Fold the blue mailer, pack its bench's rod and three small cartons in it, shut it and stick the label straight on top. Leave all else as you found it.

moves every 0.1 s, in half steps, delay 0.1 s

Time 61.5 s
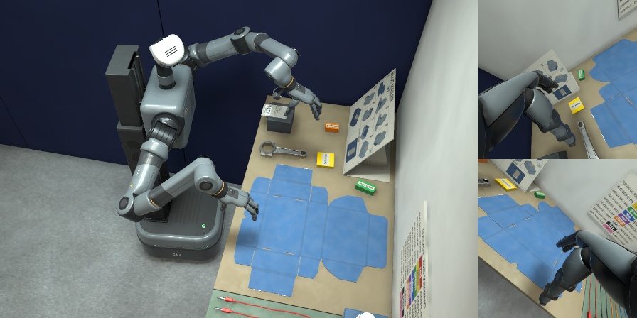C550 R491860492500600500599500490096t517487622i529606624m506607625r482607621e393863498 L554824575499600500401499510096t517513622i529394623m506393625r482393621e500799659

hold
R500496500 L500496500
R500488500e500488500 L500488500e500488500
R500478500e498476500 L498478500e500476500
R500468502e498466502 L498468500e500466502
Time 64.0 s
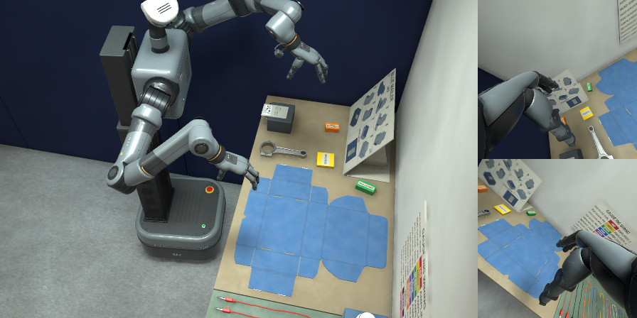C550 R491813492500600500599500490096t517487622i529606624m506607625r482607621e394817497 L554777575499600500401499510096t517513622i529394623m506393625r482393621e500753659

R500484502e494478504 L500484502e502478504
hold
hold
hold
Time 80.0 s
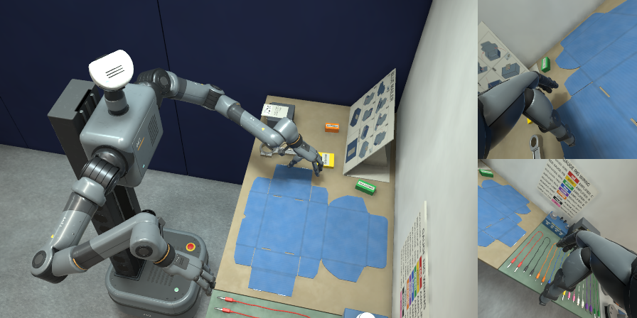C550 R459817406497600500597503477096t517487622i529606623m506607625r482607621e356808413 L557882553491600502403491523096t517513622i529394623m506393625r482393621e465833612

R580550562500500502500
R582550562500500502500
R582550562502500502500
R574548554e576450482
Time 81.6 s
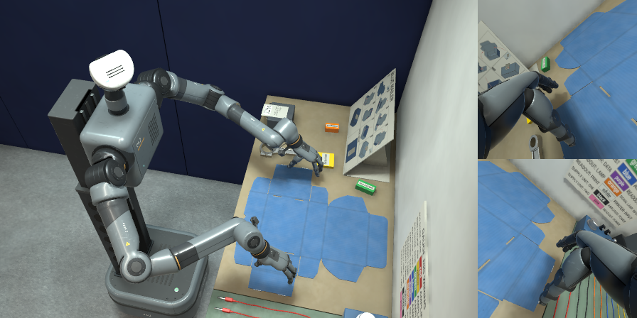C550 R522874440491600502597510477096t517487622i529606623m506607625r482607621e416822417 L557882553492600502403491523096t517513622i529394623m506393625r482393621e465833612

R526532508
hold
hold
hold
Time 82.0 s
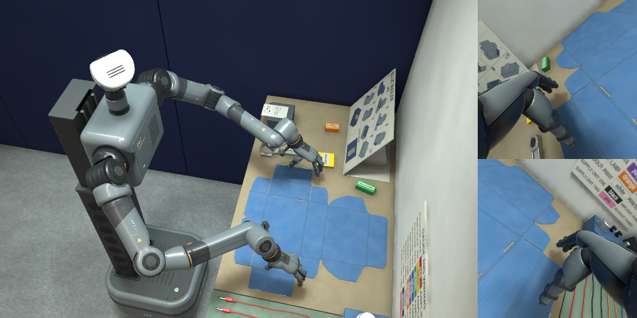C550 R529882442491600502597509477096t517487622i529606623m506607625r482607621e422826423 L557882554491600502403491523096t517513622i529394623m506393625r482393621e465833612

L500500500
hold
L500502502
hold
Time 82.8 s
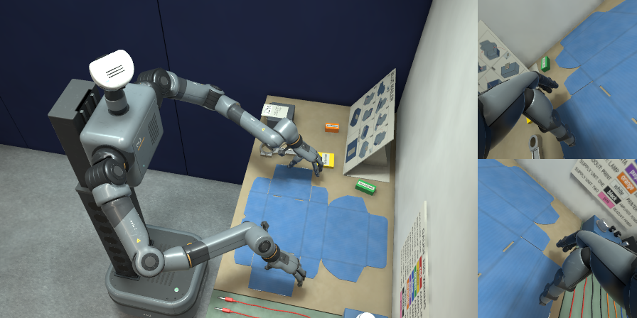C550 R529882442492600502597509476096t517487622i529606623m506607625r482607621e422826423 L557882554491600502403491523096t517513622i529394623m506393625r482393621e464833612

Rt515528504
Rt514528501
Rt513530497
Rt511530494
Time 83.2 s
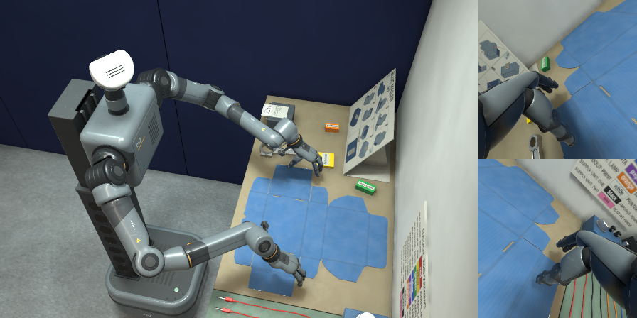C550 R529882442492600502597509476075t537515626i529606623m506607625r482607621e422826423 L557882554491600502403491523096t517513622i529394623m506393625r482393621e464833612

Rt509529491
Rt506528488
Rt504527485
Rt501525483
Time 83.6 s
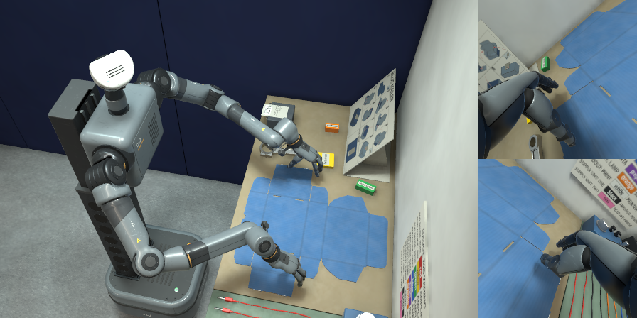C550 R529882442492600502597509476041t549549615i529606623m506607625r482607621e422826423 L557882554491600502403491523096t517513622i529394623m506393625r482393621e464833612

Rt498523481
Rt496520480
R500504500t496514484 L500504500
R498526502t498508488 L498524504
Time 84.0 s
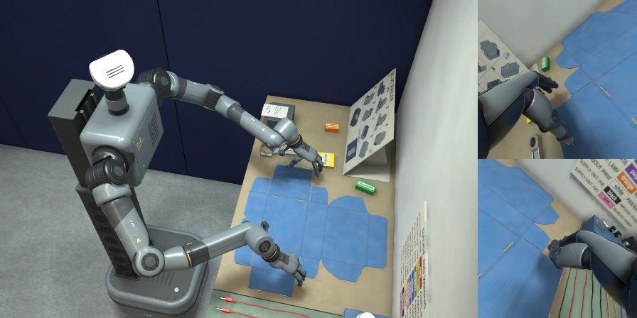C550 R529882442492600502597509476013t547577592i529606623m506607625r482607621e422826423 L557882554492600502403491523096t517513622i529394623m506393625r482393621e464833612

R496548504t500503494 L494548506
R496554504t502502496 L494554506
R496546504t502501498 L496544506
R494534502t503501498 L494532504
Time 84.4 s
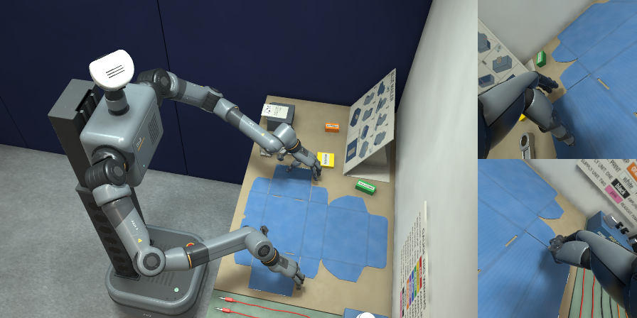C550 R529892443491600502597509476008t547583584i529606623m506607625r482607621e422829425 L556892555491600502403491523096t517513622i529394623m506393625r482393621e463835611

R494522504t502501498 L492522502
R488512504t502501498 L486510502
R476506506t502501498e482498488 L478504506
R462504506t502501498m500498501 L466502508
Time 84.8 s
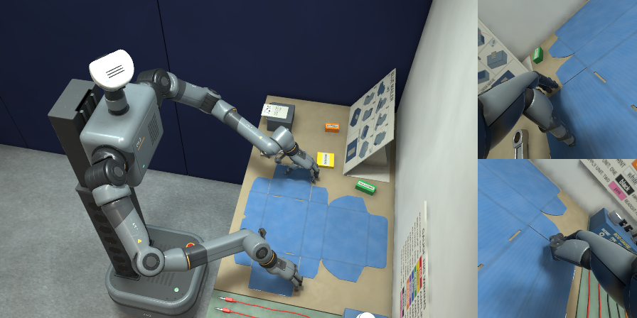C550 R527895443492600502597508476008t550584581i529606623m506609624r482607621e420831426 L554896555492600502403491523096t517513622i529394623m506393625r482393621e461837611

R454504506t502501498m500495502 L456500506
R448504506t502501498m500493502 L450498508
R444504506t502501498i500498501m500491502 L448498506
R444504508t502500497m500490501 L450500508
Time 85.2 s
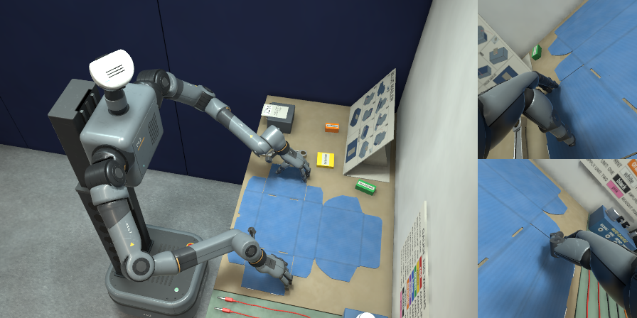C550 R518895445493600502597507477006t552585579i529607623m506608625r482607621e413831422 L544896557492600502403492523096t517513622i529394623m506393625r482393621e454839617

R444506508t502500497i500499500 L450502508
R446506508t502501498m500496500 L450502506
R446506508t502501497i500501499m500501499 L448502506
R444506506i500499501m500506499 L448500508e468496528
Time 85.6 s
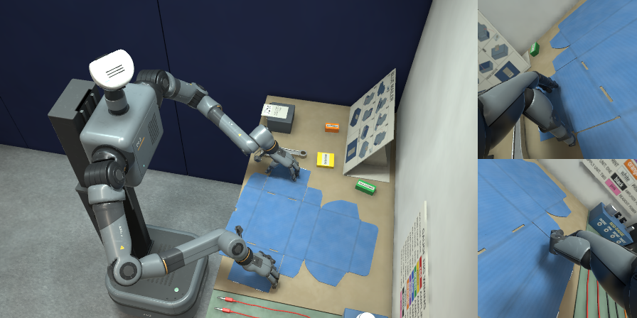C550 R506895447493600502597507476002t555586576i529605624m506602625r482607621e403831419 L533896559492600502403492523096t517513622i529394623m506393625r482393621e447840623

R444504506t501501497i499495502m500509499 L450500508
R444504506t501502497m500508499 L450502508
R446504508m500505500e464486486 L450502506
R452506506t501502497m500499501 L456500506
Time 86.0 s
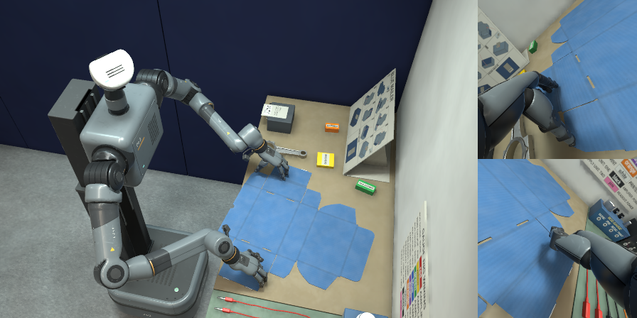C550 R495895448493600502597507476005t556587572i529604624m506612623r482607621e394830416 L522896560492600502403492523096t517513622i529394623m506393624r482393621e439840628

R462506504t501501497i500498500m500495501 L464502504
R470504502t501501497i500499500m500492501 L474502504
R476504502t501501497m500490501 L482502502
Ri499495502m500489502 L490500502
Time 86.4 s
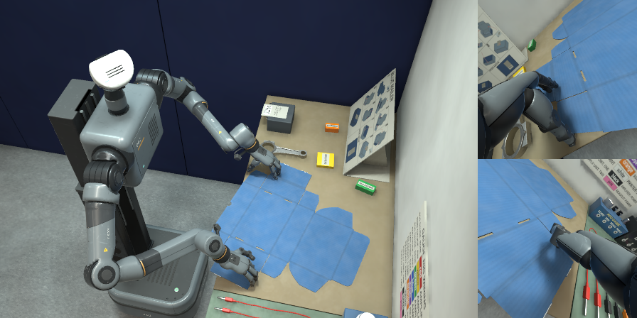C550 R488895449493600502597507476000t558589568i529603624m506609624r482607621e388827414 L515896561492600502403492523096t517513622i529394623m506392624r482393621e433840631

R494506500m500489502
Ri499495502
Ri500502499m500494501
Ri501509497m500498501 L502498498
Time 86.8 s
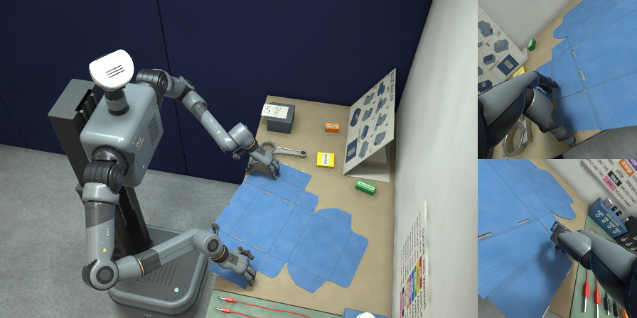C550 R487895449493600502597507476000t558590567i528599626m506603625r482607621e386827414 L514895561492600502403492523096t517513622i529394623m506393624r482393621e432840632

Ri501512496m500502501 L504484498
Rm500506500 L512468496500504500500
Ri500503499m500508499 L544470490500512500500
Ri500498501m500510498 L576482482500520500500
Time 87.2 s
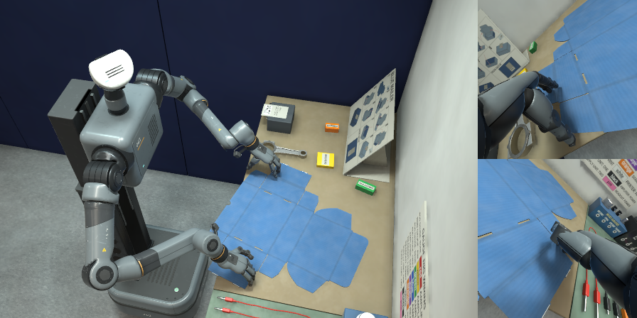C550 R487895449493600502597507476002t558590567i529610622m506605625r482607621e386827414 L516891561492600502404492525096t517513622i529394623m506393625r482393621e434839632

Ri500497501m500510497 L596490481502524500500
L600494481502526500500
Rm500502499 L596496479500524500500
Ri500496501m500496501 L590500478498520500500
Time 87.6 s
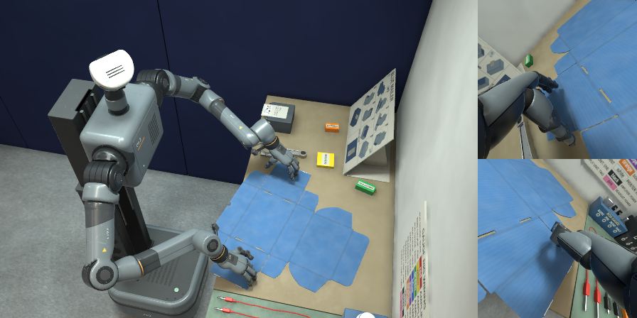C550 R487895449493600502597507476004t558590567i529607623m506613623r482607621e386827414 L536889557492600504410491542096t517513622i529394623m506393625r482393621e449836627

Ri499495502m500490503 L574512476498514498500
Rm500490503 L554524476500506498500
Ri499495502m500490503 L530528484
Rm500489502 L512524494
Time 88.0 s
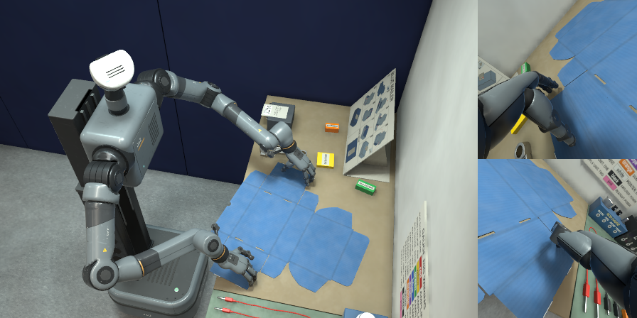C550 R487895449493600502597507476000t558590567i529604624m506609624r482607621e386827414 L551893552492600505414491550096t517513622i529394623m506393625r482393621e462834615

Ri500499500m500489502 L500522500
Ri500503499m500490502 L494520502
Ri501509497 L488514506
Ri501509497m500495502 L480506510
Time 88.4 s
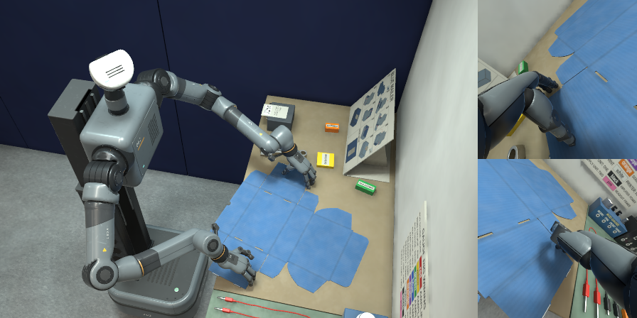C550 R487895449493600502597507476000t558590567i529601625m506605625r482607621e386827414 L550897552493600504413492549096t517513622i529394623m506392624r482393621e461835614

Ri501509496m500497501 L466506516500494502500
R492508498i500502499m500500501 L454504518500490502500e466504534
Ri500498500m500503499 L444506520500486502500m500503501
R492508496i500498501m500505499 L440506520502486502500
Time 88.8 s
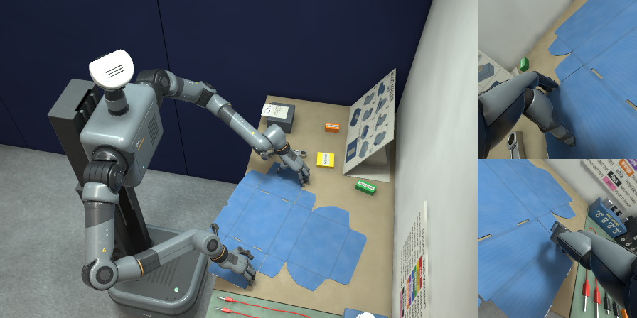C550 R487895449493600502597507477000t558590567i529608623m506605625r482607621e386827414 L543897555493600503411492545096t517513622i529393623m506391624r482393621e456836619

R492508496m500506498 L438506518502486502500m500504501
R494506496 L436506516500486504500
R494506496i500502499m500501500 L436506514500486504500m500504501
Rm500497501 L436506514502484504500i500501500
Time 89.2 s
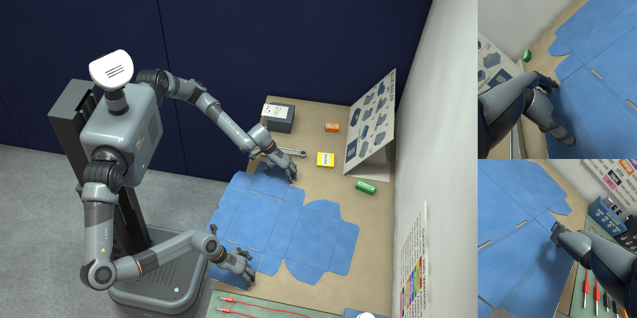C550 R486895449493600502597507476003t558590567i529607623m506611623r482607621e385826414 L530897559493600502407493536096t517513622i529393623m506392624r482393621e445838626

R494504496m500492503 L440506512502486504500m500504501
Rm500491503 L444506510502488504500
R494506498i501505498m500490503 L452506508500490504500m500504501
Rm500489502 L462506506500492504500i500501501
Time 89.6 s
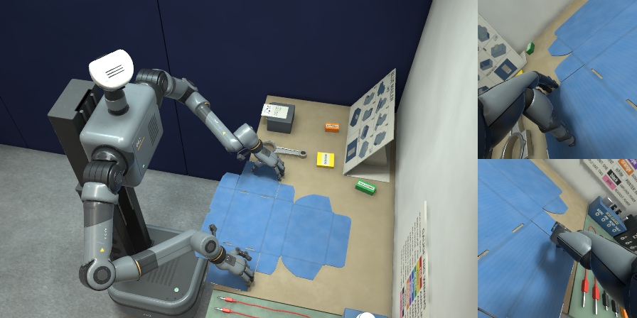C550 R485895448493600502597507476000t558590567i529604624m506608625r482607621e385826414 L518897561493600502404493526096t517513622i529394623m506392624r482393621e435840630

R496508498500500504500i500504499 L478506504502494504500
Ri500501500
Ri500499500m500496500
Ri500498501m500499500 Li500499500
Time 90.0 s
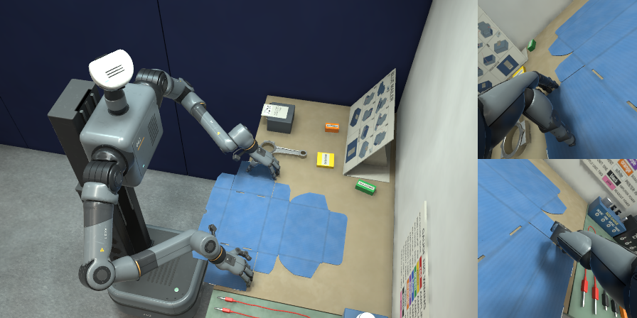C550 R485895448493600502597507477000t558590567i529608623m506603625r482607621e385826414 L514896561493600502403493523096t517513622i529395624m506393625r482393621e431841631

R496506498m500503499 L498504500t500498501i499506502m500505501r500503500
R500494498m500506499 L500494500t500492502i499508501m500509500r501508500
R504478496i500502499m500507499 L504482500t500490502i500505501m500510500r500505500
R510456494506504500500m500505500 L502466500500500500500t500494501i500504499m500504499r500505500
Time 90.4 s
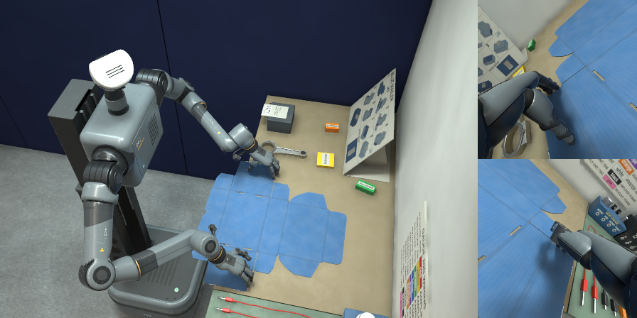C550 R485894448492600502597508477000t558590567i529606624m506607624r482607621e385826413 L514895561492600502403492523092t517509623i528402626m506399625r482398621e432841631

R512444490512510498500i500501500m500500501 L488458504t500497500i500501499m500503500r500504500e498482518
R516448482524520494500m500497501 L456486516498502494500i500502500m500501500e462482530
R520460474536530490500 L432520524496502490500
R520468468540534488500m500498500 L444532518498502492500
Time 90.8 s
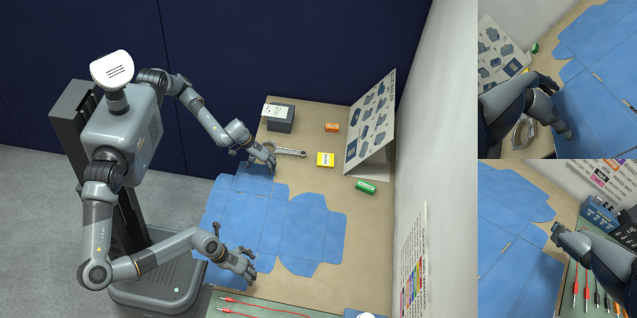C550 R488884445496599516594509467002t558590567i529606623m506609625r482607621e384821411 L509891563495600501403495524084t517503625i528403625m506403625r483403621e429838635

R522470468540536486500 L474528506500502496500t500502499
R524472468542536486500 L494526500t500497501i500503500m500502500
R524474468542536488500e480502504 L500522500500500500500t500499500i500500499m500501500
R522474470540534488500 L500516502498500498500i500499500
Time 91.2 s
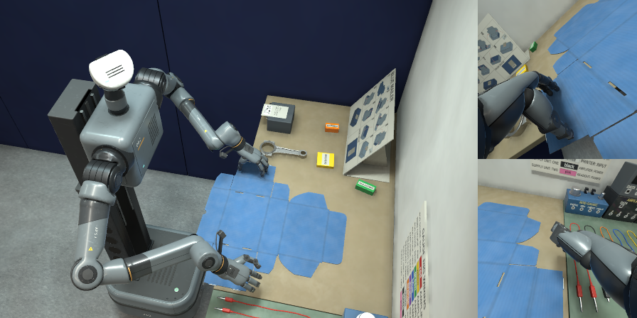C550 R494877439513589544584514447001t558590567i529607623m506607625r482607621e379821411 L504896565498600501403498525082t517503624i528405625m506404624r483403621e420838637

R520474470540534488500 L496516502498500496500i500498500m500498501
R522476472542534490500 L496516502498500490500m500498501
R526478476544534492500 L494514502496500484500
R528484480546530498500 L494514504494500482500m500498500
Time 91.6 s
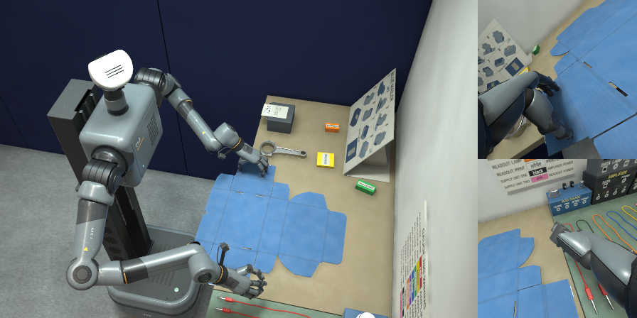C550 R499871434533570564570528434001t558590567i529607623m506607625r482607621e375823413 L504896564505600499403505525083t517504623i528403625m506405625r483403621e418838636

R530490484548524504500 L494514504494500480500m500497500
R534496488550518510500 L494516504494498478500
R534502492550512514500 L496516504494498478500
R536506496550508516500 L496516506494500478500
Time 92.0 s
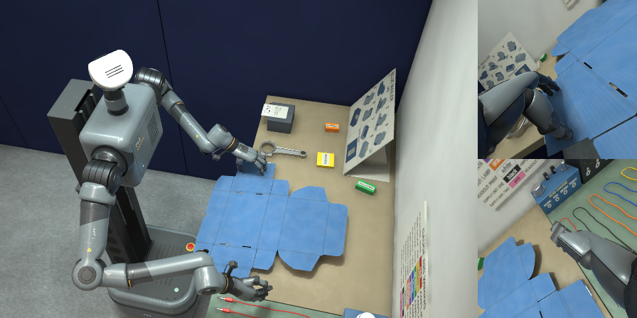C550 R506868431542545579557555438001t558590567i529607623m506607625r482607621e379826415 L503895564519598495405520524084t516504623i528403625m506404624r483403621e409840635

R536508500552504518500 L496518506496500478500e448514476
R536508502552504520500 L498518504498500486500e464512480
R536510502550504520500
R536512502550502520500
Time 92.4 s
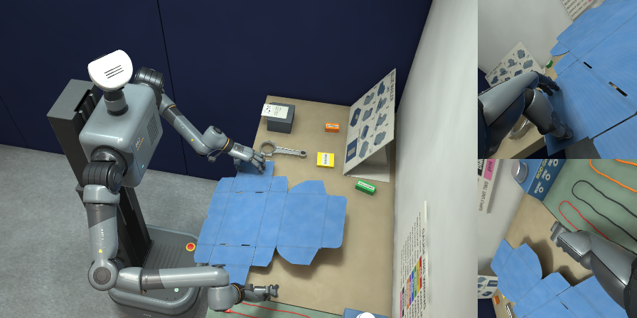C550 R513869432541514590544584467001t558590567i529607623m506607625r482607621e394831417 L502895565530595492408531524084t516503623i528403625m506403624r483403621e400841632

R536512502552502520500 Lt501499501
R536512506552504520500
R538518512550504518500
R546532530540502514500
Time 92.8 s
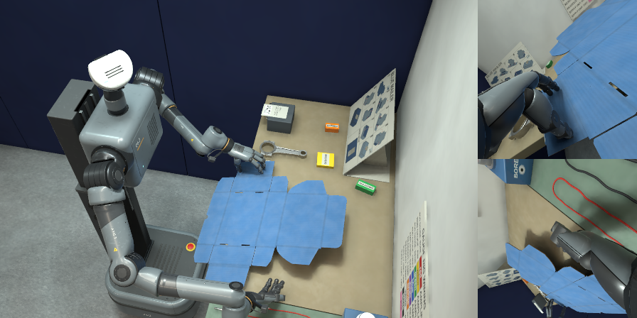C550 R520870432542488590532595498001t558590567i529607623m506607625r482607621e405833421 L502895565530595493408531524083t516503624i528403625m506403624r483403621e400841632

R550544544528502512500 Lt501498500i500502500m500501500
R534534534514502508500 Lt501494501i500504501m500502501
R514514512 Lt501492501i500505501m500503500
hold
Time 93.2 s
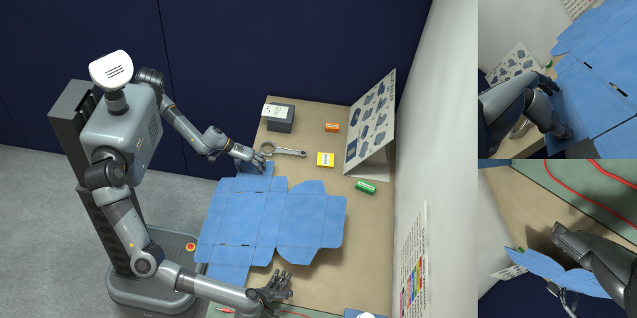C550 R527876439544475586525596515001t558590567i529607623m506607625r482607621e420834429 L502895565530595492408531524082t516503624i528407626m506403624r483403621e400841632

Lt500494501i500501500
hold
Lt501495501m500502501
R506504502 Lt501496501i500499500
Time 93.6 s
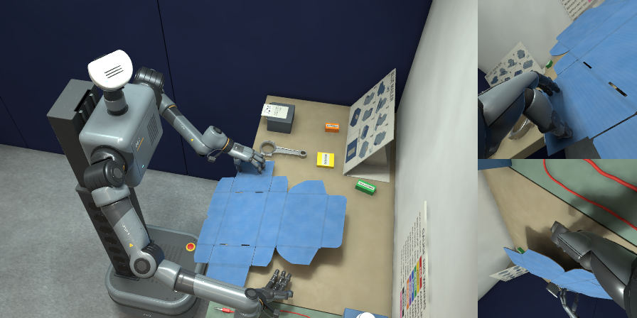C550 R527876439545475586525596514001t558590567i529607623m506607625r482607621e419834429 L502895565530595492408531524080t516503624i528408626m506404624r483403621e400841632

R508506502 Lt501497500m500501500
Lm500501500
Lt501496500
Lt501496501i500499500
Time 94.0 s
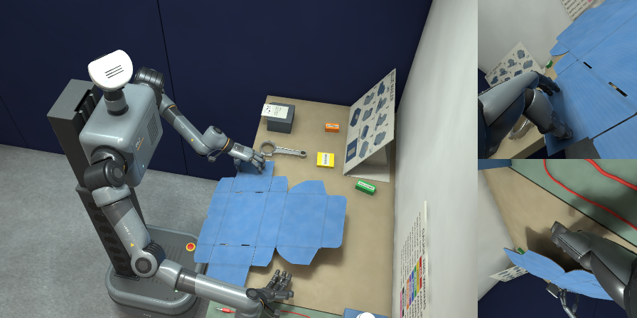C550 R528876439545475586525596514001t558590567i529607623m506607625r482607621e420834429 L502895565530595492408531524081t516503624i528407626m506404624r483403621e400841632

Lt501497501
R506502506 Lt501498501i500498500m500500501
R516502526
R524504544 Lt501497500
R528504552 Lt501495500i500501499m500501500
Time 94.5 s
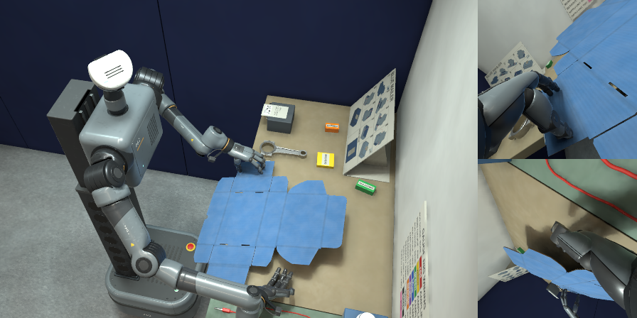C550 R529876443545476586525596514001t558590567i529607623m506607625r482607621e420835429 L502895565530595493408531524082t516503624i528405626m506404624r483403621e400841632

R530502552 Lt501493501i500503500
R528504552 Lt501494501i500502500
R528504552500498500500 Lt501496501i500499500
R526502548 Lt501497501m500501501
